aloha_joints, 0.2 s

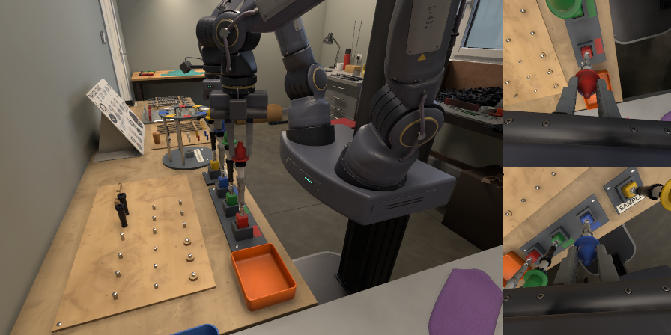R joints -21 20 4 113 -23 59 69, 375 -105 1003, 0 0 -100, -49 -87 0, 24. L joints -13 22 16 112 -27 60 -66, 378 95 1003, 0 0 -100, -94 34 0, 24. Torso joints 525. Base. Camera 531 612 1230, -29 -84 -45, -94 33 0
[-0.220, 0.375, 0.272, 1.946, -0.467, 1.054, -1.153, 0.22, -0.369, 0.346, 0.070, 1.965, -0.404, 1.025, 1.200, 0.22, 0.525, 0.000, 0.000, 0.000]

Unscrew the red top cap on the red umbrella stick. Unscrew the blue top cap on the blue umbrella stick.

[-0.300, 0.373, 0.179, 1.945, -0.439, 1.044, -0.678, 0.16, -0.298, 0.352, 0.154, 1.963, -0.435, 1.035, 0.728, 0.16, 0.525, 0.000, 0.000, 0.000]
